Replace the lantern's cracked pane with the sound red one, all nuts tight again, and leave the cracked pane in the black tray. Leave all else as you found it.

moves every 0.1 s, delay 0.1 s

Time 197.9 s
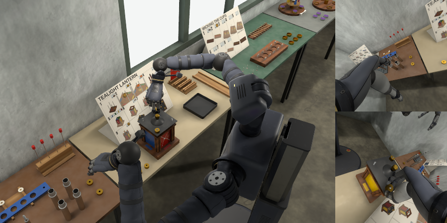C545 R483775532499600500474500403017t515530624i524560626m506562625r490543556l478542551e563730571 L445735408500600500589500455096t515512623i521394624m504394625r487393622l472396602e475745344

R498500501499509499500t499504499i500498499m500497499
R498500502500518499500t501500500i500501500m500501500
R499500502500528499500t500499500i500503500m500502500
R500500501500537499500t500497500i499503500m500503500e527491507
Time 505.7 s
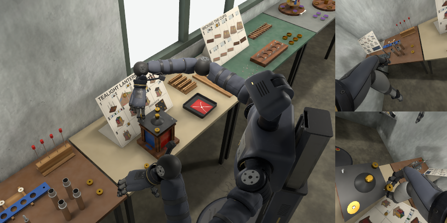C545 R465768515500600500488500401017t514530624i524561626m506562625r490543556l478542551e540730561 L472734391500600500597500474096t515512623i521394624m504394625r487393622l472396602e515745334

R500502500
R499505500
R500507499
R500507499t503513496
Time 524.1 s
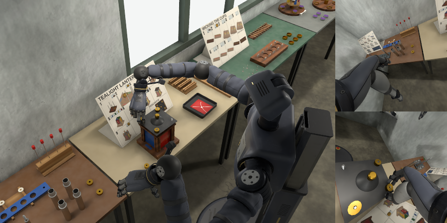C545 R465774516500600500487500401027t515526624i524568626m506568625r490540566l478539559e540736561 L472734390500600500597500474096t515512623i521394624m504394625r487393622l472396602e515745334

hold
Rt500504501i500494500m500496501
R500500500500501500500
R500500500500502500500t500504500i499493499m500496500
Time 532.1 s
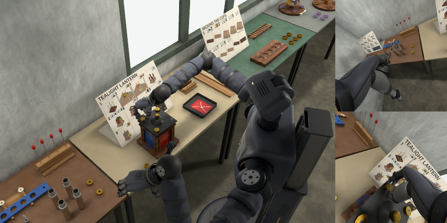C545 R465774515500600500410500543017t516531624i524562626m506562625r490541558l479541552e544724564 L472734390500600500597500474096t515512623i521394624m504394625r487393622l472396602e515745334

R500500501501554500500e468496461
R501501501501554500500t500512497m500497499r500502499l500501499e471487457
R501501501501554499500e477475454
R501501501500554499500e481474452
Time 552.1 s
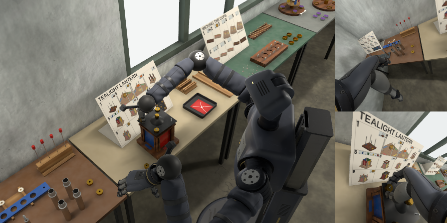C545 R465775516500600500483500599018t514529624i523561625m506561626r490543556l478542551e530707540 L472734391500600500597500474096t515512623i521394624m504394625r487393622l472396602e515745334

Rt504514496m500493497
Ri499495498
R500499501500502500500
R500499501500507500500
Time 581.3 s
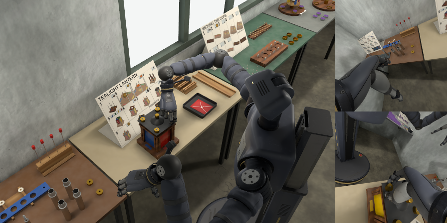C545 R501774516500600500512500401024t515527624i523566625m506566625r490541566l479539559e562730578 L472734391500600500597500474096t515512623i521394624m504394625r487393622l472396602e515745334

R500500500500503500500t500504500i500496500m500495500
R500500500500504500500t500504500i500501500m500501500
R500500501500506500500t500502500i500499500m500499500
R500501501500514500500t501506498i500497499m500497499r500500498l500500499e512495505
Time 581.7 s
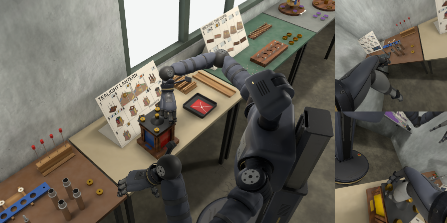C545 R501774516500600500508500400019t515530625i524565626m506564626r490541566l479539559e563730578 L472734391500600500597500474096t515512623i521394624m504394625r487393622l472396602e515745334

R500500500500523500500t501508497i499494498m500495498r500500497l500500497
R501500500500535500500
R501500500500545500500t502508498i499494499m500495498r500500497e530492510
R501499500500547501500r500500497l501501498
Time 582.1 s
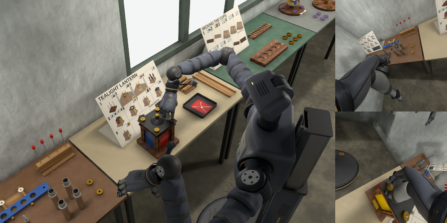C545 R501775516501600501466501406018t514531624i524564625m506564625r490540563l479540557e570729581 L472734391500600500597500474096t515512623i521394624m504394625r487393622l472396602e515745334

R500499500500544501500t502509498i499493499l501501498e521488505
R500500500500542501500t502511497i499493498m500494498r500500497l501501498
R500500500500541500500t502512497i499493498l500500498
R500500500500541500500r500501497l500500498e496490498
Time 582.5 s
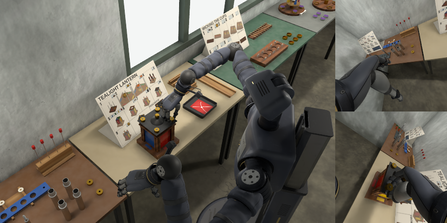C545 R501774516500600501420501439017t515531624i524564626m506563625r490540561l479540554e579724583 L472734391500600500597500474096t515512623i521394624m504394625r487393622l472396602e515745334

R500500500500542500500l500500498
R500500500500545500500r500501498l500501498e476486490
R499500501500548500500
R499500501500551500500r500501498e457482478
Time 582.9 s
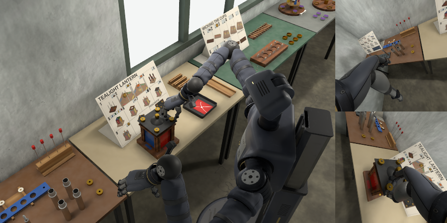C545 R501774516501600500400501507017t515532624i524564626m507563625r490541558l479541552e574719581 L472734391500600500597500474096t515512623i521394624m504394625r487393622l472396602e515745334

R499500500500556500500
R499500501501559500500
R499501500501560500500e451478458
R499501500501560499500e462459451
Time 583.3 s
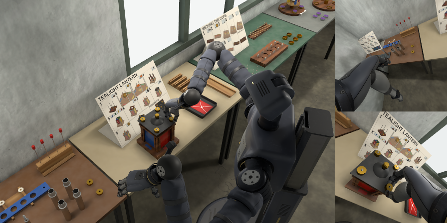C545 R501774516500600500438500578017t515531624i524563625m507562625r490542556l478541551e554713570 L472734390500600500597500474096t515512623i521394624m504394625r487393622l472396602e515745334

R499500501501560499500e472455449
R499500502500555500500e482465457
R499500502500543500500e488482472
R500500502500528499500t504514496r499501499
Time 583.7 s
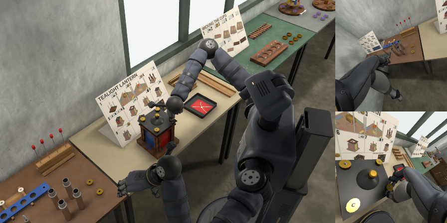C545 R501774515499600501515499599017t514530624i524562625m507562625r490542556l478541551e542697550 L472735390500600500597500474096t515512623i521394624m504394625r487393622l472396602e515745334

R500500502499513499500
hold
hold
R500500501500500500500
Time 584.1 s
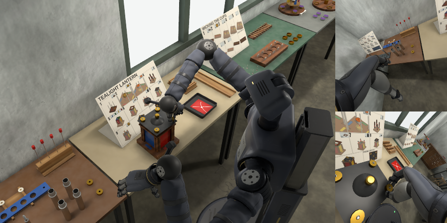C545 R501774515500600501531499595017t514530625i524562625m507561625r490543556l478542551e539697547 L472734390500600500597500474096t515512623i521394624m504394625r487393622l472396602e515745334

hold
R500500501
hold
R500500501499499500500t503510497i499497499m500498499
R500500502499497500500t501502500i500499500m500499500
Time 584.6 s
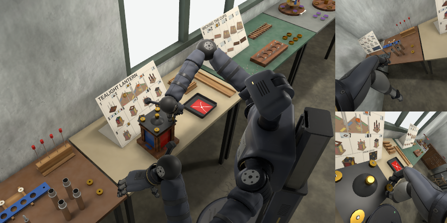C545 R501774515500600502531499595017t514530625i524562625m507561625r490543556l478542551e539696546 L472734390500600500597500474096t515512623i521394624m504394625r487393622l472396602e515745334

R500500502499492499500t500499500i500501500m500501500
R499500501499482499500t500498500i500503500m500503500
R500501501499470499500t500498500i500504500m500504500
R500501501499456499500t500498500i500504500m500504500
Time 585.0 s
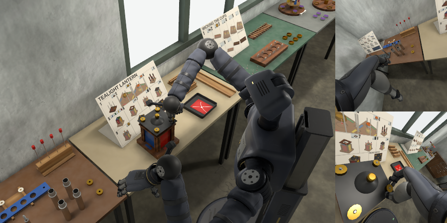C545 R500774516500600501512499599022t514527625i524564625m507563625r490543556l478542551e541696548 L472734391500600500597500474096t515512623i521394624m504394625r487393622l472396602e515745334

R501500500499446500500t500498500e528497528
R501500500499441500500
R501500500500440500500t500499499e542507539
R501500500500441500500t500500499m500501500r500499502l500499503
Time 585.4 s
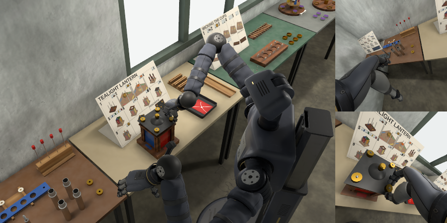C545 R500774516500600500437500577027t514524625i524567625m507566625r490543556l478542551e552696559 L472734390500600500597500474096t515512623i521394624m504394625r487393622l472396602e515745334

R501500499499442500500t501501499i500501500r500498506e550520539
R500500500499447500500t501501500r500499505l501498506
R500499500499452500500r500499503
R500500500499457500500r500498504l500500503
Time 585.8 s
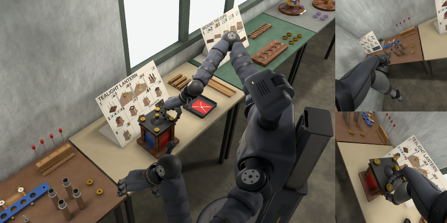C545 R501774516501600501400500507027t515525624i524568625m507567625r490541561l478540556e571703575 L472734391500600500597500474096t515512623i521394624m504394625r487393622l472396602e515745334

R499500500499461500500t500501500l500500502e520512511
R499500500499463500500l500500502
R499499500498464500500r500500502e505523508
R499499501498464500500e499534509
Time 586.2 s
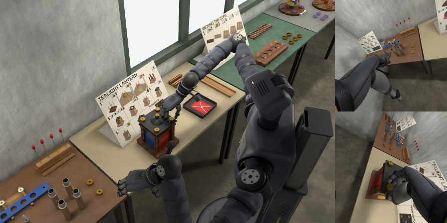C545 R501775516500600502413501450027t515526624i524568625m507567625r490539564l478539559e579709580 L472734391500600500597500474096t515512623i521394624m504394625r487393622l472396602e515745334

R499500501499463500500r500501501l501500501e493535507
R500500501500461500500r500501501e484534502
R500501500500454500500e473533496
R500501500500449500500
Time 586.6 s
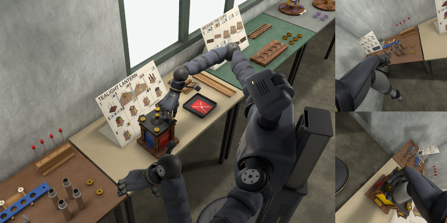C545 R501774516500600501446501416027t515526624i524568625m507567625r490540566l479539560e576723582 L472734391500600500597500474096t515512623i521394624m504394625r487393622l472396602e515745334

R499500499499455500500
R499499499499467500500
R500500500500482500500
hold
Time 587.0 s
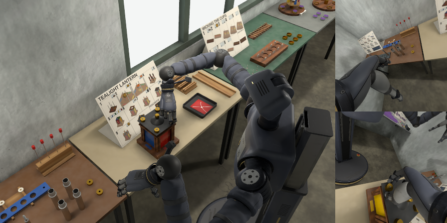C545 R500774516500600499510499401027t515526624i524568625m507567625r490540566l479539560e564730578 L472734391500600500597500474096t515512623i521394624m504394625r487393622l472396602e515745334

hold
hold
Rt500503500i500496500m500497500
R500500500501501500500t500504500m500496500
R500499500501502500500t500504500i500496500
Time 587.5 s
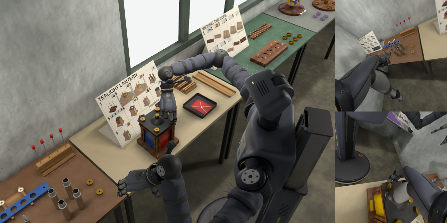C545 R501775516500600500512500401026t515526624i524567625m507567625r490540566l479539560e562730578 L472734391500600500597500474096t515512623i521394624m504394625r487393622l472396602e515745334

R500499500500503500500t500504500i500495500m500501500
R500500501500504500500t500503500i500499500
R500500501500506500500t500499500m500499500
R501500500500514500500t500503499i499497499m500496499r500500499l500500499
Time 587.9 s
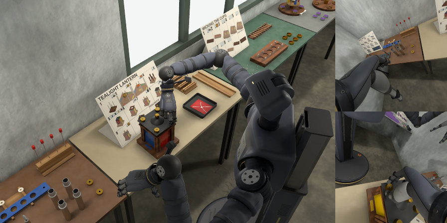C545 R501774516500600501508500400020t515530624i524564626m507566625r490540566l479539560e563730578 L472734391500600500597500474096t515512623i521394624m504394625r487393622l472396602e515745334

R500500500500523500500t501508497i499494498m499494498r500500497l500500497e519495508
R500500501500535501500t501512497i499493498m499493498
R500500501500545501500r500500497e531490510
R500500501500547501500r500500497l501501498
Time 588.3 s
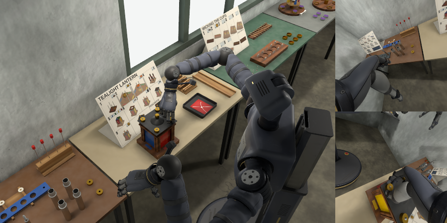C545 R501774516500600501475501403017t515532624i524563625m506564625r490540564l479539557e571728581 L472734390500600500597500474096t515512623i521394624m504394625r487393622l472396602e515745334

R500500500500544501500i498493498l501501498
R499500500500542500500r500500497l501501498e511491502
R499500501499541500500r500500497l500500498
R499500501500541500500e496486497
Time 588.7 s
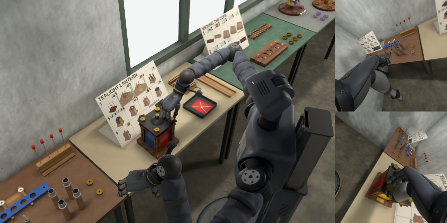C545 R501774516500600501420501439016t515532624i524563625m506563625r490540561l479540555e579724583 L472734390500600500597500474096t515512623i521394624m504394625r487393622l472396602e515745334

R499500501500542500500m500496498r500501497l500500498
R499500501500545500500
R499500501500548501500t500510497l500501498e466485485
R499500501501551500500
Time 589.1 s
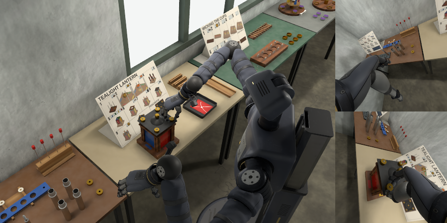C545 R501774515501600500400501498016t516532624i524563625m506563625r490541557l478541553e574719581 L472734390500600500597500474096t515512623i521394624m504394625r487393622l472396602e515745334

R499500502501556500500t499510497r500501499
R499501502500559500500e447486464
R499501501500560500500m501498499r500502499e453475458
R500500501501560499500e462461451
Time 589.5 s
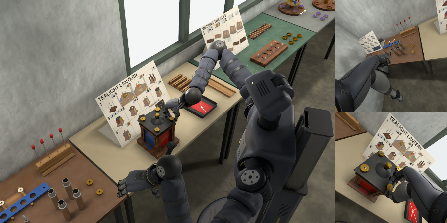C545 R501775515500600499429500571017t515531624i524562625m506562624r490541556l478541552e554713570 L472734390500600500597500474096t515512623i521394624m504394625r487393622l472396602e515745334

R501500502501561499500e472458450
R501500502501555499500e481466457
R501500502500542499500e488482471
R501500501499527499500
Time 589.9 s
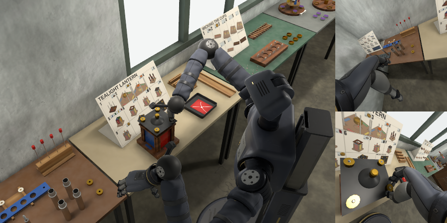C545 R500774516499600501507499600017t513530624i524562625m507563624r490543556l478541551e541697550 L472735390500600500597500474096t515512623i521394624m504394625r487393622l472396602e515745334

R501500501499513499500t503512497i499496499m500498500
hold
hold
R500500500500500500500t504513496
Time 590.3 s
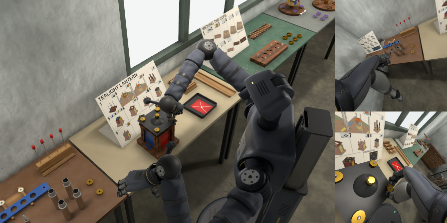C545 R500774516500600501531499595017t512530624i523562625m507563625r490543556l478541551e539696546 L472734391500600500597500474096t515512623i521394624m504394625r487393622l472396602e515745334

hold
hold
hold
R501500501499497499500t504511497
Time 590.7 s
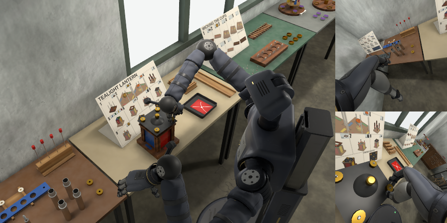C545 R500774515499600502531499595017t513530624i523562625m507563625r490543556l478541551e539696546 L472734390500600500597500474096t515512623i521394624m504394625r487393622l472396602e515745334

R501501502498493499500t502505499i500498500m500499500
R501501502498484499500t499500500i500501500m500501500
R501500501499473500500t499499500i500502500m500502500
R501501501499458500500t499498500i500504500m500504500
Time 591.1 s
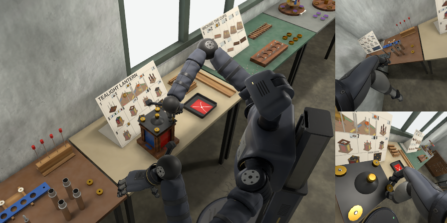C545 R500774516500600501515499599020t514528624i524562625m507563625r490543556l478541551e541696548 L472734390500600500597500474096t515512623i521394624m504394625r487393622l472396602e515745334

R501501500499446499500i500504500e526496526
R502501500499441499500
R502500500500440499500t499501499e541507540
R501501499500440499500
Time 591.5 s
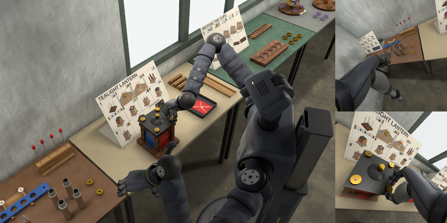C545 R500774516500600500441500581026t513526624i524566625m507567625r490543556l478541551e551695558 L472734390500600500597500474096t515512623i521394624m504394625r487393622l472396602e515745334

R501501499499440499500e551520541
R501500499499445500500
R501499499499450501500t501500500i500501500m500501500r500498503l500499503
R501500500499454500500r500498506e532518518
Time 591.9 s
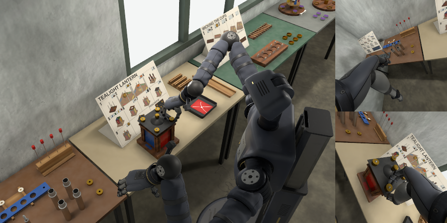C545 R501774516500600501401500511026t513526624i524567625m507567625r490543556l478541551e570702574 L472734391500600500597500474096t515512623i521394624m504394625r487393622l472396602e515745334

R500500500499459500500t502500501r500499504
R499499499499462501500r500499503l501498503
R499499499499463500500r500500502l501498503e506521509
R499500500499463500500l501499503e499531509
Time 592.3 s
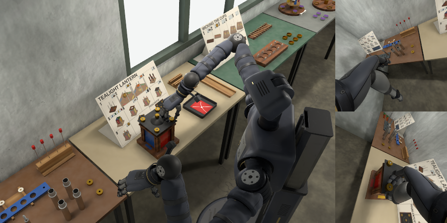C545 R501775516500600502412501453027t515526625i524567625m507568625r490541561l479539555e580709580 L472734391500600500597500474096t515512623i521394624m504394625r487393622l472396602e515745334

R499500500499463500500r500500502e493535507
R500500501499462500500r500500502l500500502e487533503
R500500501499456500500e477534498
R500500500500449500500t500499500r500500502
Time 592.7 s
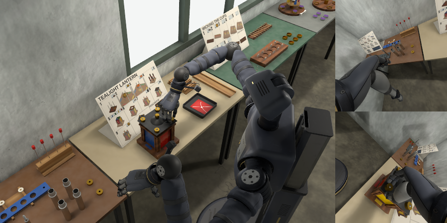C545 R501774516500600501451501413026t515526625i524567625m507568625r491541564l479539558e577722582 L472734391500600500597500474096t515512623i521394624m504394625r487393622l472396602e515745334

R500501499500453500500l500500501
R499500499499464500500
R500499499500480500500
R500499500500493500500
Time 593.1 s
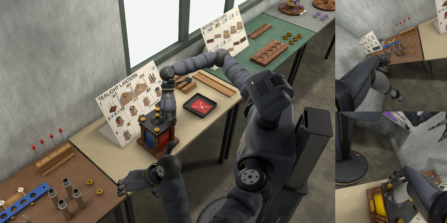C545 R501775516500600500510500400027t515525625i524568625m507568625r491540565l479539559e564730578 L472735391500600500597500474096t515512623i521394624m504394625r487393622l472396602e515745334

hold
hold
Rt500504500i500498500m500498500
R500500500501501500500t500506500i500495500m500495500
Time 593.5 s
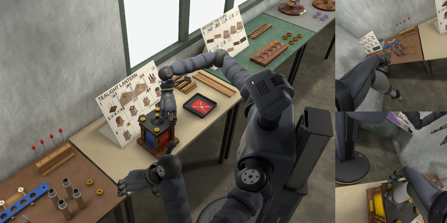C545 R501774516500600500512500401027t515525625i524568625m507568625r491540565l479539559e562730578 L472734391500600500597500474096t515512623i521394624m504394625r487393622l472396602e515745334

R500500500501502500500t500506500
R501500500500502500500t500505500i500495500m500495500
R501500500500504500500t500503499i500499500m500499500
R500501500500507500500t501508498i500497499m500497499r500500499l500501499
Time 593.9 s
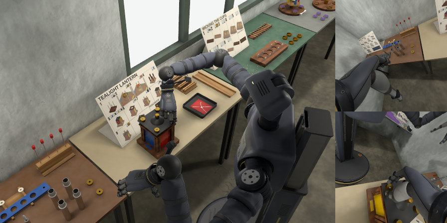C545 R501774516500600500510500401019t515530625i524564626m507564626r491540565l479539559e563730578 L472734391500600500597500474096t515512623i521394624m504394625r487393622l472396602e515745334

R500501501500514500500t502513496i499496498m499495497r500500497l501500497
R500500501500523500500t502514496i499495498m499494497l501501497
R500500500500535500500i499494498m499492497r499500497e526495510
R500500500500544501500r499500497l501501497e531488510
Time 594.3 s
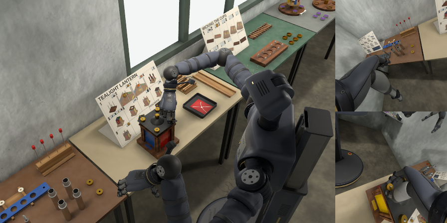C545 R501775516501600501482501402017t515532624i524563625m506564625r491540563l479539557e567730580 L472734391500600500597500474096t515512623i521394624m504394625r487393622l472396602e515745334

R500500500500546501500m500493498
R500500500500544500500r500500497l500500498
R500500500500542500500r500501497l500500498e512490502
R500500500500541500500
